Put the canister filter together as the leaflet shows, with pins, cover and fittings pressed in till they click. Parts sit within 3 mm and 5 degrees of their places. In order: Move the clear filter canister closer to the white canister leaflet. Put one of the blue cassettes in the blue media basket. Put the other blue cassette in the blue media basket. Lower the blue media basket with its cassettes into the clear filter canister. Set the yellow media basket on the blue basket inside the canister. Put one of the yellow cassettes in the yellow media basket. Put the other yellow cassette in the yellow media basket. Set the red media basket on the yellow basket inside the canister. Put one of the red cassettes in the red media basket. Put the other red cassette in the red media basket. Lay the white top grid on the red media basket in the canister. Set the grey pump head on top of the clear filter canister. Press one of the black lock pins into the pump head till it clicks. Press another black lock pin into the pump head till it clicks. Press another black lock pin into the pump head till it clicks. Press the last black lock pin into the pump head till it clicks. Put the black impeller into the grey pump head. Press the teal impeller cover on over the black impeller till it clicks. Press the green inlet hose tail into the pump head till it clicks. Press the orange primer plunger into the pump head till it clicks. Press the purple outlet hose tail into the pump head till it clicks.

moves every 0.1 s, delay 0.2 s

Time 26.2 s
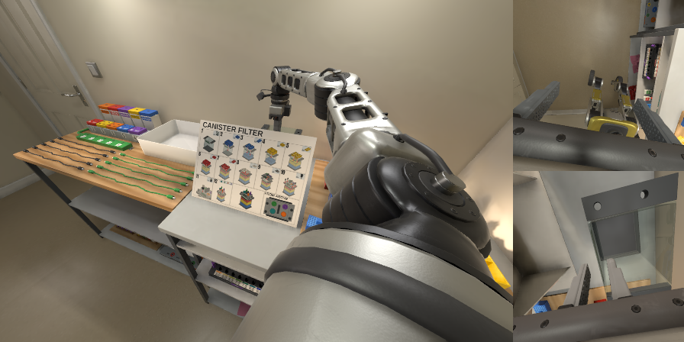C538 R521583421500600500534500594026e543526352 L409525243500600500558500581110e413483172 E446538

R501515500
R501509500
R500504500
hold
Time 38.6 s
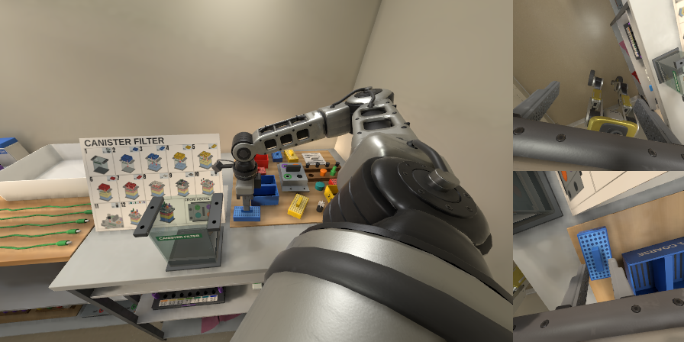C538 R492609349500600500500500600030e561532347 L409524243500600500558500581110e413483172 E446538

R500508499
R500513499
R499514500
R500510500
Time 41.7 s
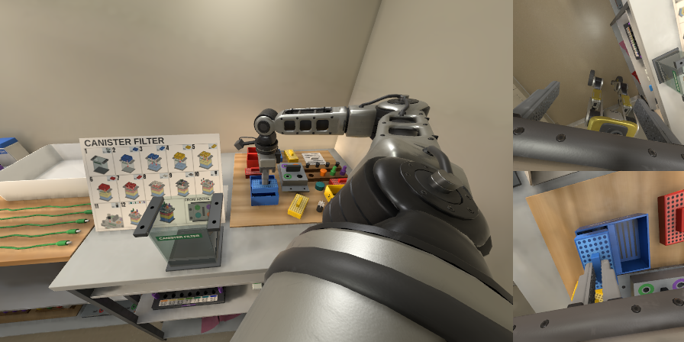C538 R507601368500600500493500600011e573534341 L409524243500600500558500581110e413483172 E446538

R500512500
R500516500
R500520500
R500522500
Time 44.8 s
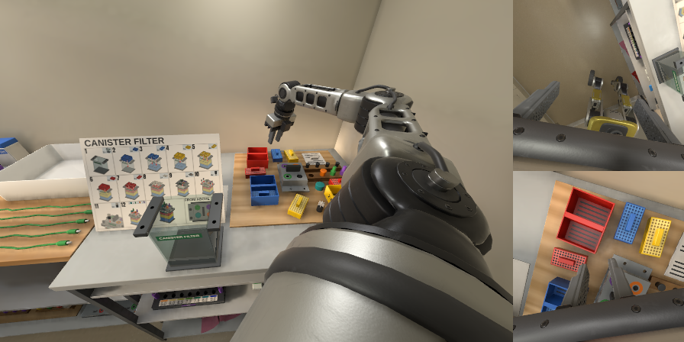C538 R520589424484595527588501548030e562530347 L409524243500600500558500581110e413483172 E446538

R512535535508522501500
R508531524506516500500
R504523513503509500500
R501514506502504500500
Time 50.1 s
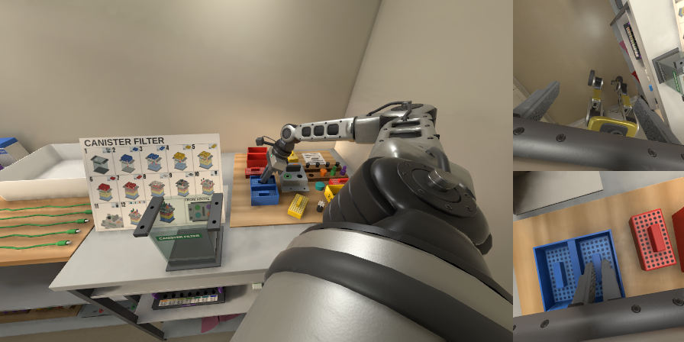C538 R506613384457590497494500600011e576536338 L409524243500600500558500581110e413483172 E446538

hold
hold
R500501500500500500511
hold
hold
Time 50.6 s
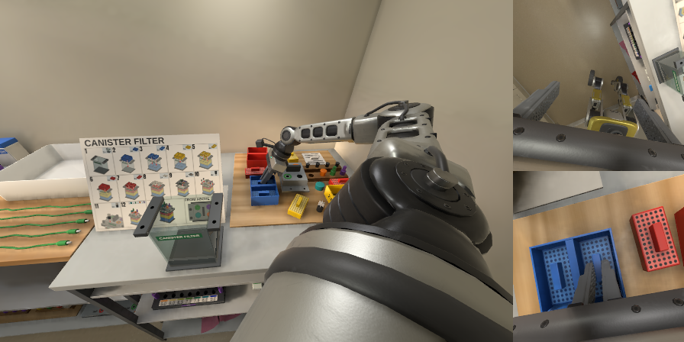C538 R506614384457590497494500600012e576536338 L409524243500600500558500581110e413483172 E446538

hold
R500496500
R500490500
R500485500500500499500
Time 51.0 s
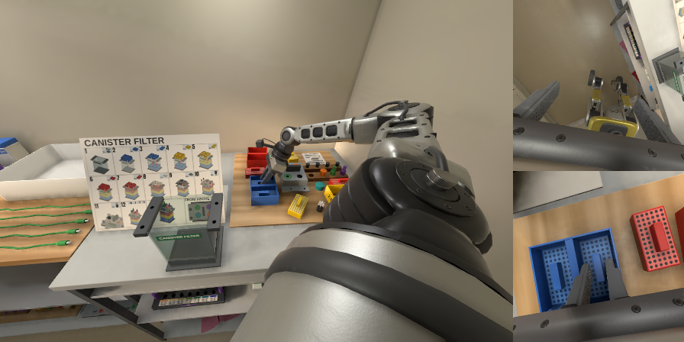C538 R506614384457590497494500600022e576536338 L409524243500600500558500581110e413483172 E446538

R501484499500500496500
R501485495500500490500
R501487490500500482500
R501492487501500478500
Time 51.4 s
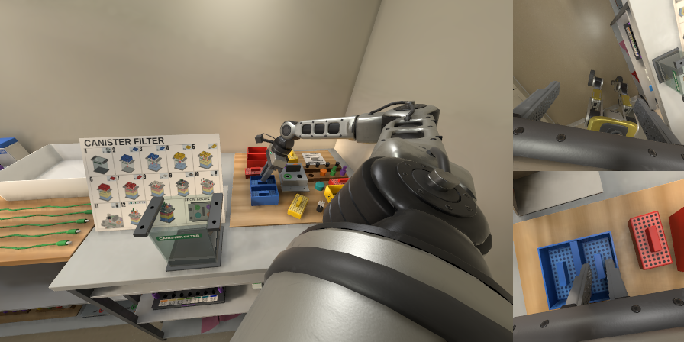C538 R506608384461592497494500600022e577536338 L409524243500600500558500581110e413483172 E446538

R501499485502500478500
R501504486502500482500
R501506491501500488500
R501506496500500493500
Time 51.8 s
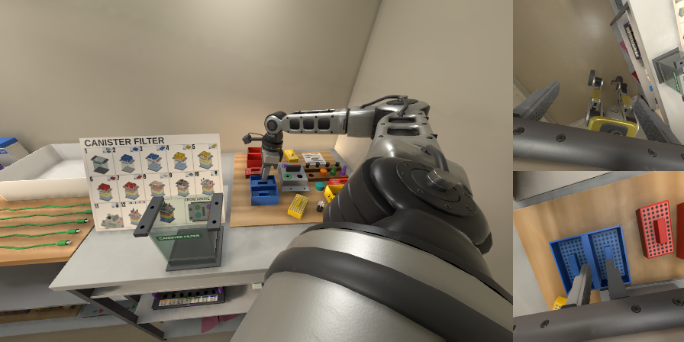C538 R507605378491600500494500600022e571534342 L409524243500600500558500581110e413483172 E446538

hold
hold
hold
R500503500
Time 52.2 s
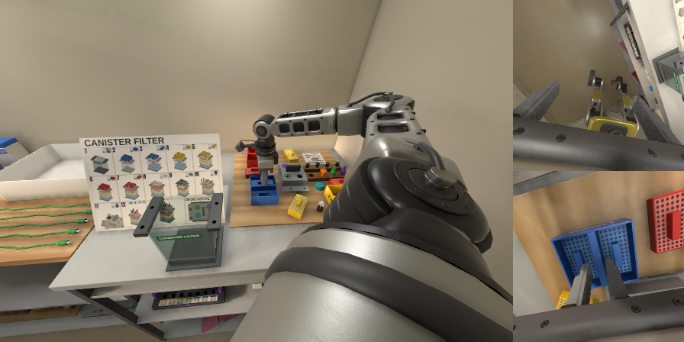C538 R507607376500600500494500600022e569533344 L409524243500600500558500581110e413483172 E446538

R500507500
R500512500
R499514500
R499512500499500500500
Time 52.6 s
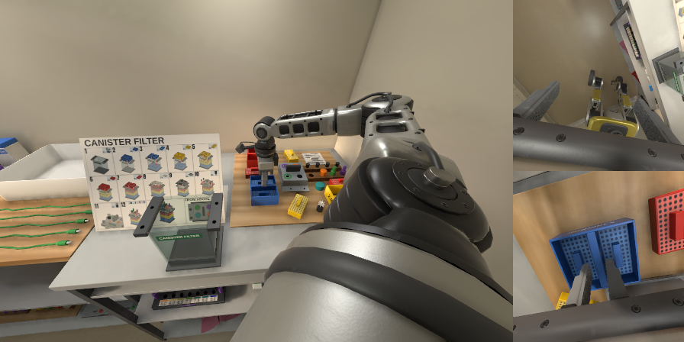C538 R507610376500600500494500600022e568534344 L409524243500600500558500581110e413483172 E446538

R500508500499500500494
R500504500
hold
R500500500500500500494
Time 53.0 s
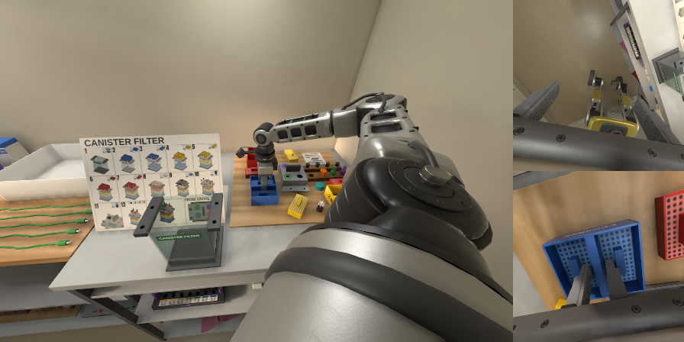C538 R507614376500600499494501600016e566534345 L409524243500600500558500581110e413483172 E446538

hold
R500500500500500500496
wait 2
R500499500
R500494500
R499486499500501500500
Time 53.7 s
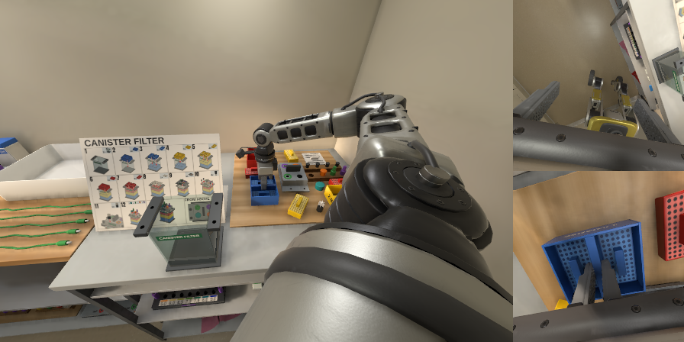C538 R507614376500600499494501600011e566534345 L409524243500600500558500581110e413483172 E446538

R497473498500505500500
R495461495500511500500
R490452490500519500500
R485449485500525500500
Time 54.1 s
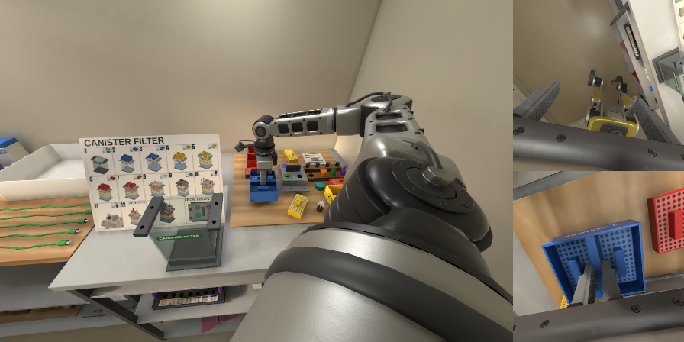C538 R506603375500600499502501600011e569533343 L409524243500600500558500581110e413483172 E446538

R480450481500528500500
R477452477500528500500
R474455474500528500500
R472459471500528500500e478484509
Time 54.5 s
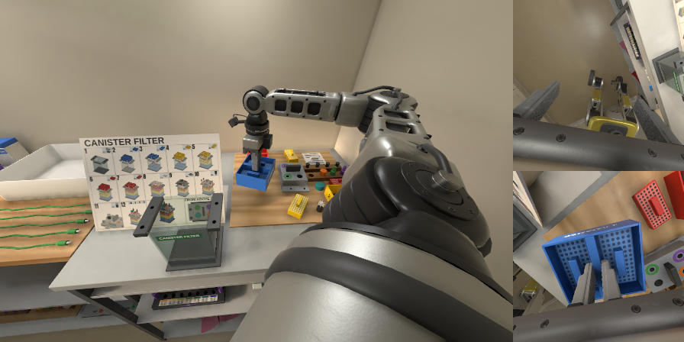C538 R497581367500600500541500591011e566531345 L409524243500600500558500581110e413483172 E446538

R470464467500528500500e474482510
R469469463500529500500e472481509
R468478459499529500500e469481508
R467486456499528500500e466481507
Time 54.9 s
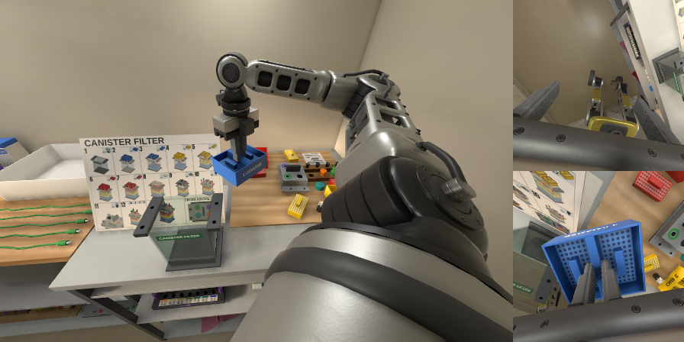C538 R485565352500600500576500565011e555523349 L409524243500600500558500581110e413483172 E446538

R467496454500528500500e464481505
R468505454500528501500
R473513459499524501500
R478517467499519501500
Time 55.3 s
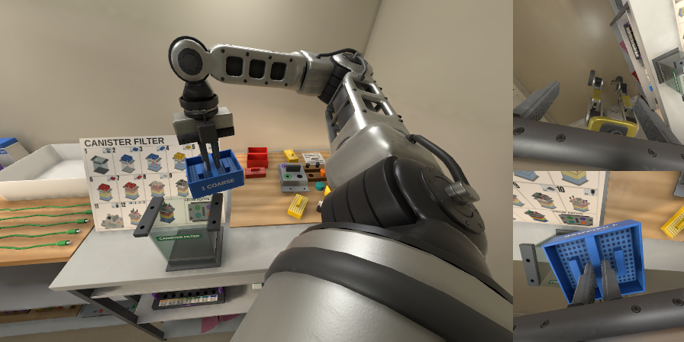C538 R470562332500600501596500528011e539515351 L409524243500600500558500581110e413483172 E446538

R486516479499512501500
R493512489500506500500
R498507496
hold
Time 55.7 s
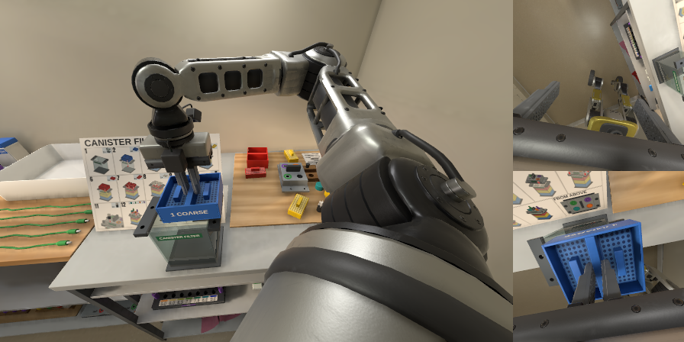C538 R464569322500600500600500509011e530514351 L409524243500600500558500581110e413483172 E446538

hold
hold
hold
R496500500
R492500500
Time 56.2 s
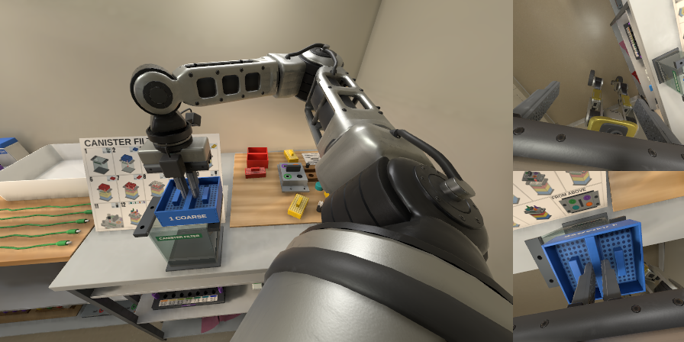C538 R464569322500600500600500509011e529515351 L409524243500600500558500581110e413483172 E446538

R487501499
R484502499
R485501499499500501500
R488501499
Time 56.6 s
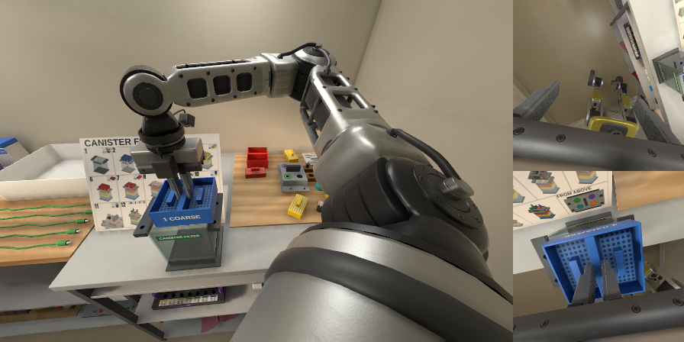C538 R459570321500600500600500509011e524514351 L409524243500600500558500581110e413483172 E446538

R494505499
R499509500
R500512500e499501500
R500514500
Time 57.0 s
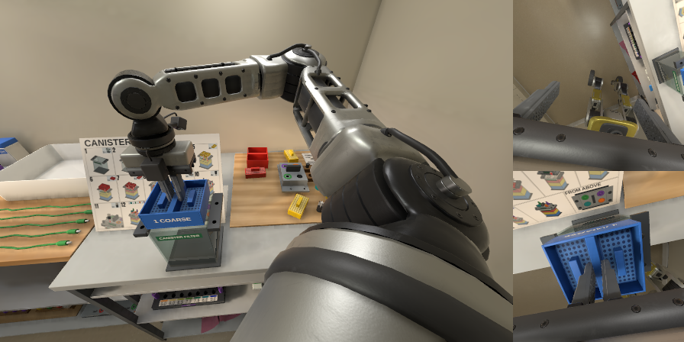C538 R455572321499600499600501509011e522515351 L409524243500600500558500581110e413483172 E446538

R500517500
R501519500
R500519500
R500519500
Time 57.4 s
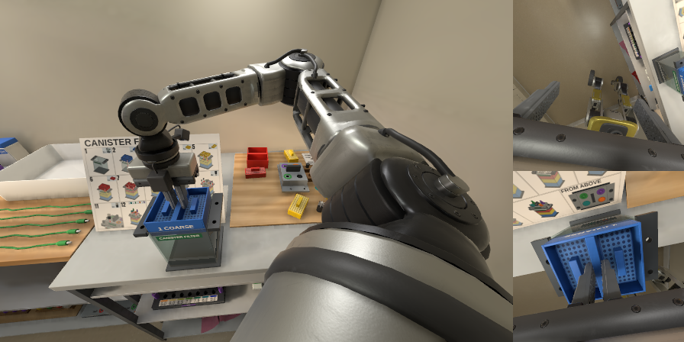C538 R455580321499600499600501509011e521517351 L409524243500600500558500581110e413483172 E446538

R500520500
R500520500
R500519499
R500519499
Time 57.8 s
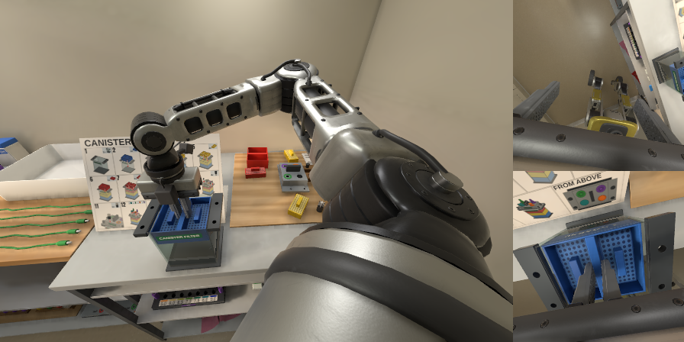C538 R455589321499600499600501509011e520521352 L409524243500600500558500581110e413483172 E446538

R500519500
R500519500e496506500
R501519500e495504499
R500519500
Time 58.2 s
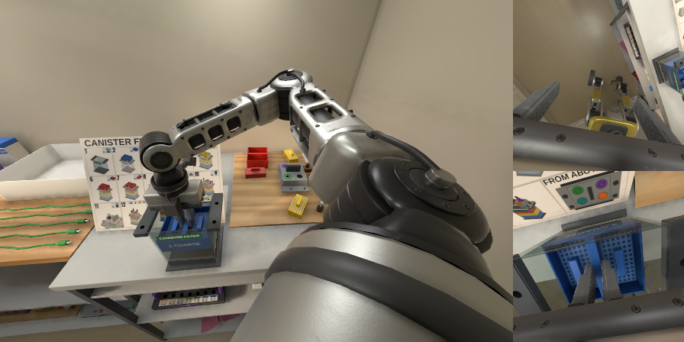C538 R455598321499600499600501509011e518525352 L409525243500600500558500581110e413483172 E446538

R500519500
R500519500
R500519500
R500517500
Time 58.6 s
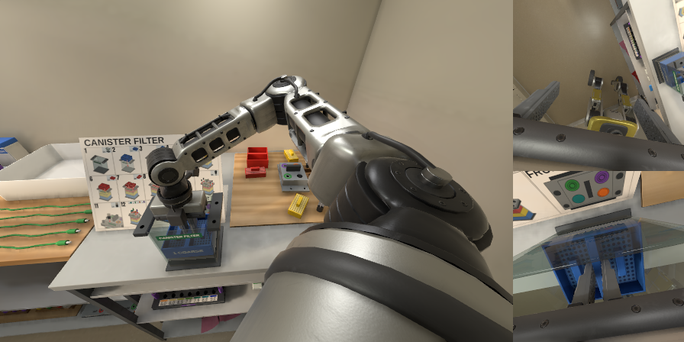C538 R455606321499600499600501509011e517528352 L409524243500600500558500581110e413483172 E446538

R500512500
R500507500
R500503500
hold
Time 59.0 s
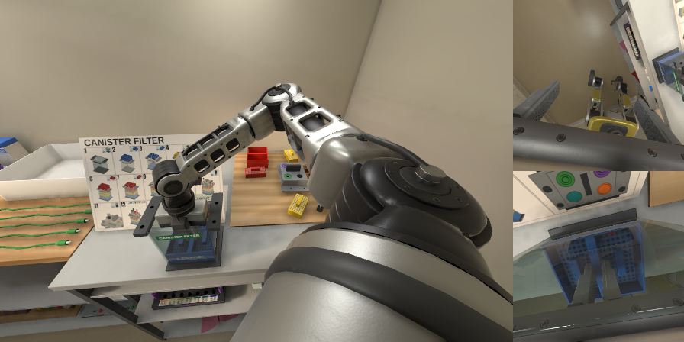C538 R455612321499600499600501509011e516531352 L409524243500600500558500581110e413483172 E446538

hold
R500500500500500500511
hold
hold
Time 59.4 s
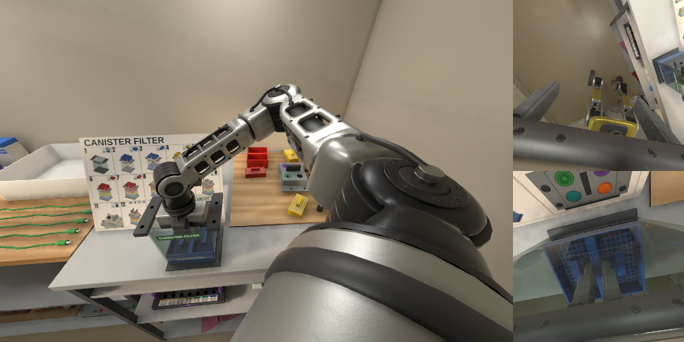C538 R455613321499600499600501509023e515531352 L409524243500600500558500581110e413483172 E446538

hold
R501499500
R500494500
R500486500
R500473500
R500461500e507481500
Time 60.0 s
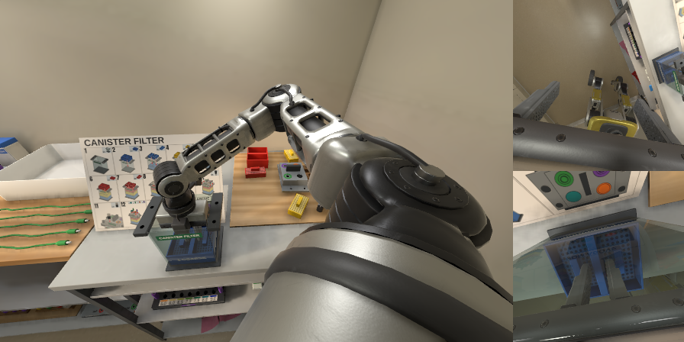C538 R455611321499600499600501509022e516530352 L409524243500600500558500581110e413483172 E446538

R500451500e507477499
R500445500e508475498
R502445501500499499500
R507449502500497499500
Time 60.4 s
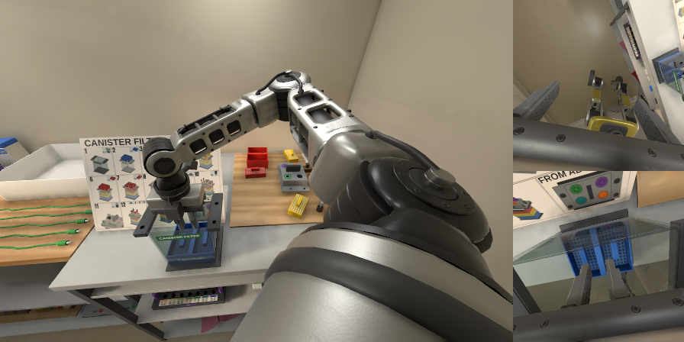C538 R455593321499600499600501509022e520521352 L409525243500600500558500581110e413483172 E446538

R519461507500493500500
R533474512500489500508
R546487517500485499500
R553496519500482499500
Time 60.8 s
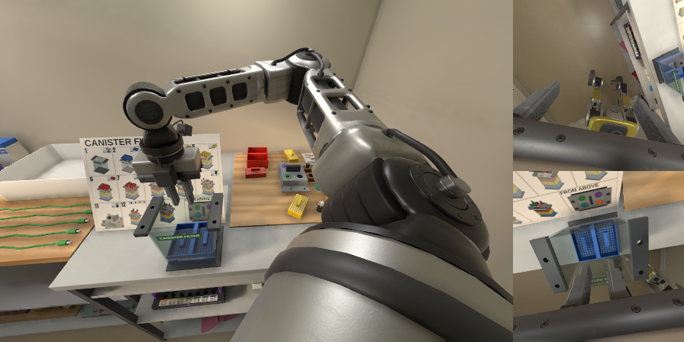C538 R462573323499600500599501517022e531516352 L409525243500600500558500581110e413483172 E446538

R555504519500480500500
R555508519500480500500
R555511519500481499500
R555513519500481499500
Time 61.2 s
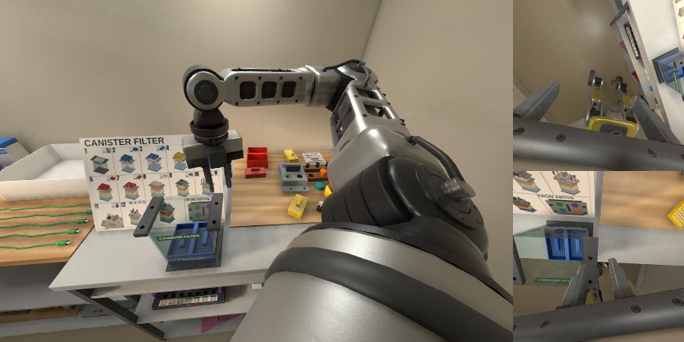C538 R484571332499600499590501543030e558525348 L409524243500600500558500581110e413483172 E446538

R556514519500480499500
R556515518501480499500e550532459
R555516518501480500500e543529455
R554517517500480500500e539514452
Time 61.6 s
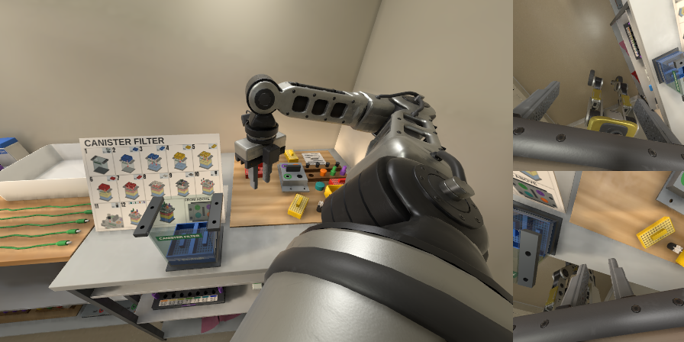C538 R509577340500600499574501568030e582539333 L409524243500600500558500581110e413483172 E446538

R555517517500481499500e533496453
R556516518501481499500e528491454
R555516518501480499500e521499458
R554517517500480499500e515503464
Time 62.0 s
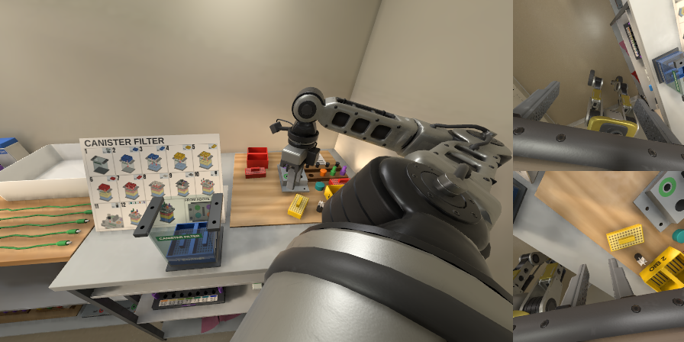C538 R533584347499600499551501586030e597541312 L409525243500600500558500581110e413483172 E446538

R554519517500480499500e510501471
R554520517500480499500e508502475
R552521516501480500500e505502480
R550524515501481500500e503501486
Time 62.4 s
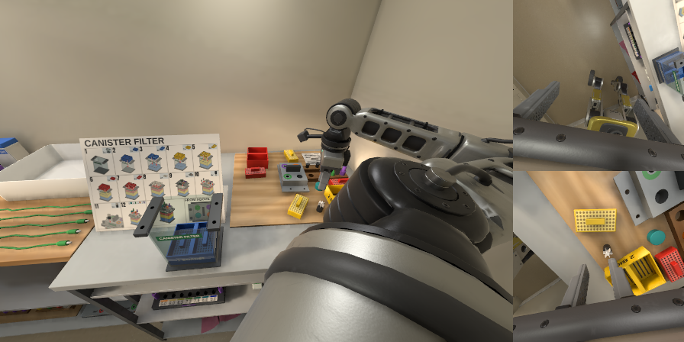C538 R557592355500600499523501597030e602541298 L409524243500600500558500581110e413483172 E446538

R544525513500484500500e501503493
R535524511500488500500
R521520507501493499500
R509514503501496499500
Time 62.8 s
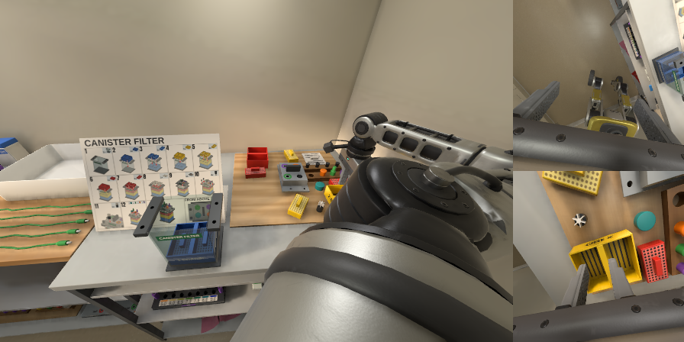C538 R578602361500600499498501600030e603543294 L409524243500600500558500581110e413483172 E446538

R502507501
R500502501
hold
hold
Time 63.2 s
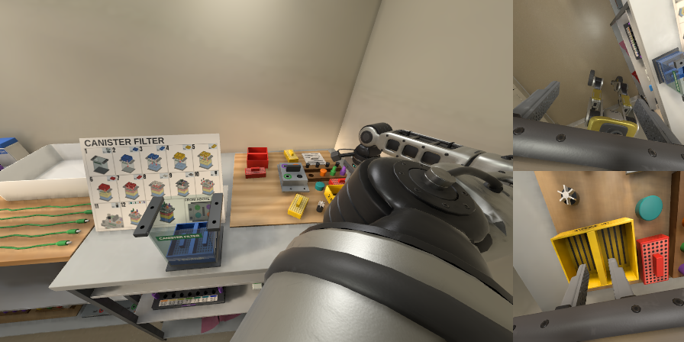C538 R582607362500600500492500600030e603543294 L409524243500600500558500581110e413483172 E446538

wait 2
R500503500
R500506500
R499511499
R499514499
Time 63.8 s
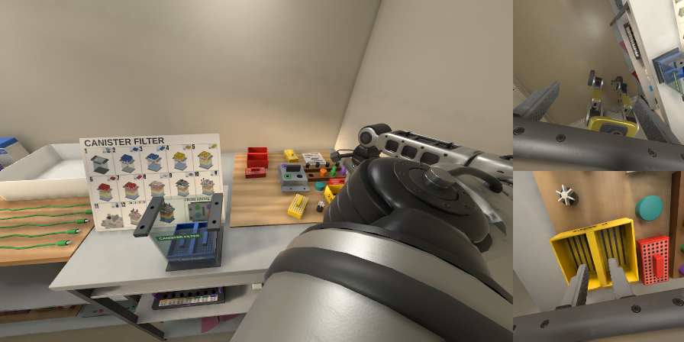C538 R582609363500600500492500600030e603543295 L409524243500600500558500581110e413483172 E446538

R500512500
R500508500500500500470
R500504499
hold
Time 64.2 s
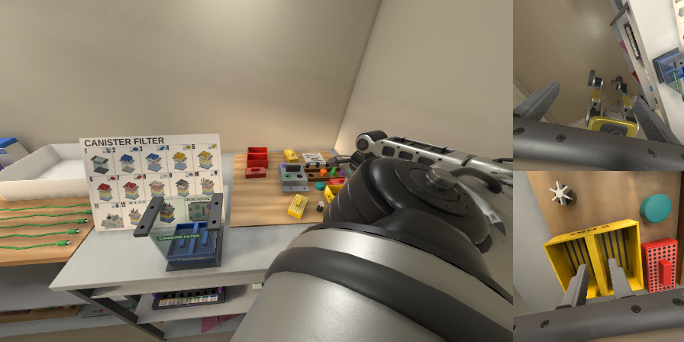C538 R582614362501600500492501600025e603544295 L409524243500600500558500581110e413483172 E446538

hold
R500499500
R500494500
R498486500500501500500e501499497
R489474501500504500500e500498501
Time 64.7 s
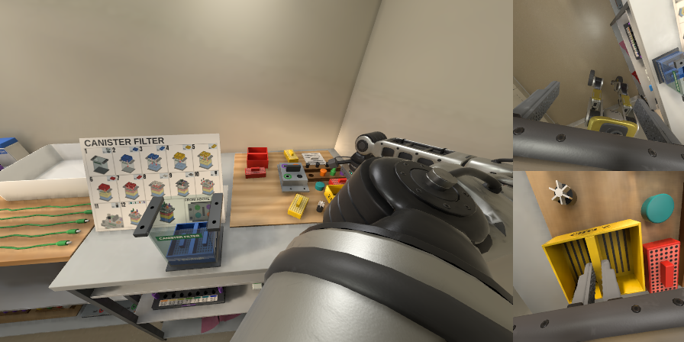C538 R582613362501600500492500600011e603544295 L409524243500600500558500581110e413483172 E446538

R479465504500507500500
R465463505500512500500
R454465505500517500500
R448468504500520500500e491499529
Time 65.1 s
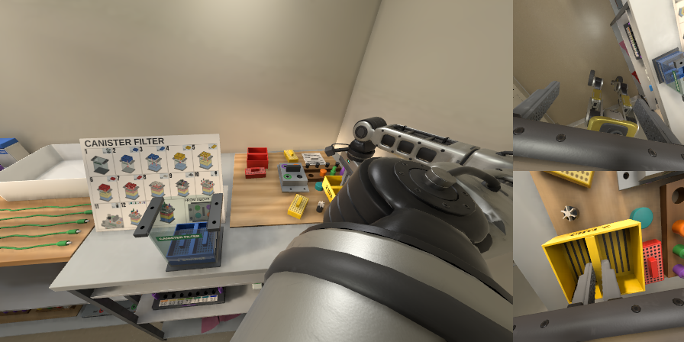C538 R572600363500600500504500600011e602542298 L409525243500600500558500581110e413483172 E446538

R446472503500521501500
R445474501500520501500
R443476499500520500500
R443478497500521500500
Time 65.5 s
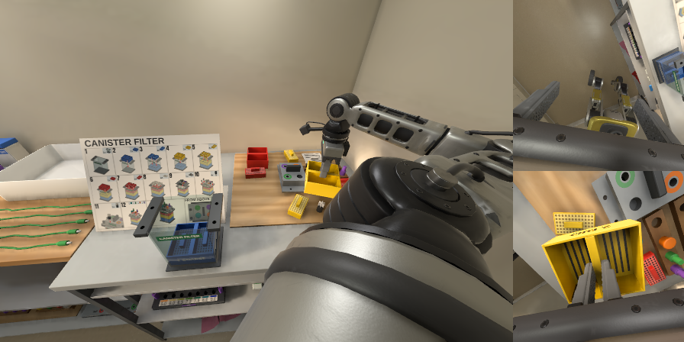C538 R549586365500600500533500594011e597540312 L409525243500600500558500581110e413483172 E446538

R443479494500521501500e473495539
R443480491500521501500
R443481488500521500500
R444483483500520500500
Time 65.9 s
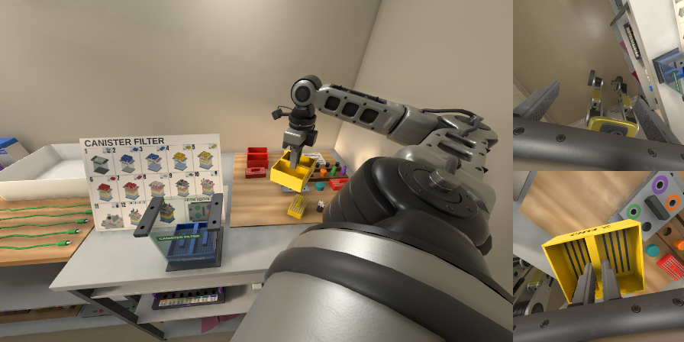C538 R523577362500600500561500579011e586537329 L409525243500600500558500581110e413483172 E446538

R445484479500520501500
R447485475500521501500
R448486471500521501500
R450488467500521501500
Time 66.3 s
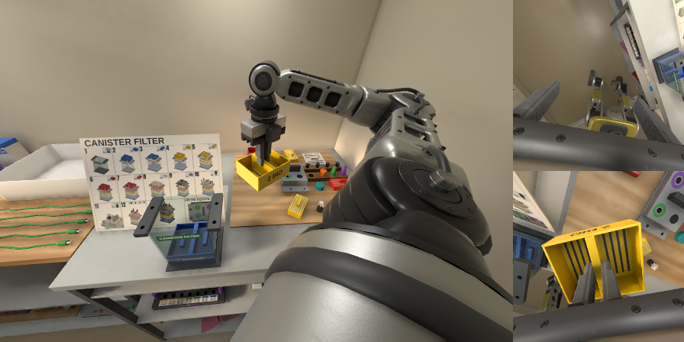C538 R499570353500600500582500557011e569531343 L409525243500600500558500581110e413483172 E446538

R452490464499521500500e452485518
R454492462499521500500e449482513
R456495460500520501500
R462501462500517501500
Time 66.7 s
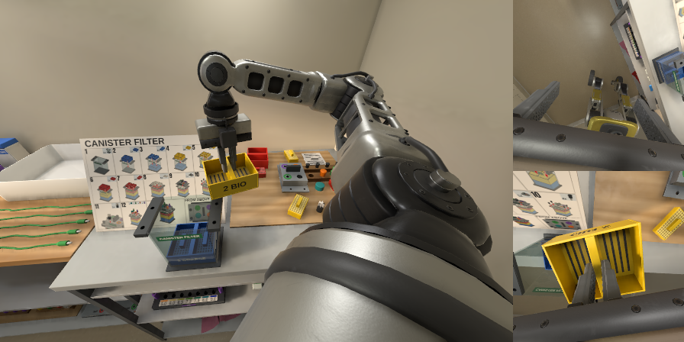C538 R478565337501600500596500529011e547524351 L409525243500600500558500581110e413483172 E446538

R469507467500513501500
R481511479500508500500
R491511490
R497507496499501501500
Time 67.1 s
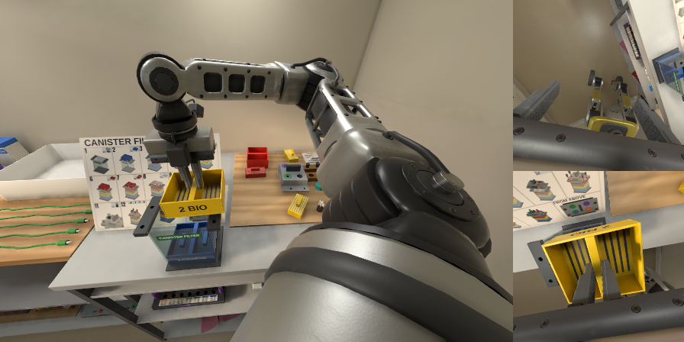C538 R464567323500600500600500510011e529521353 L409524243500600500558500581110e413483172 E446538

hold
hold
hold
R497500501
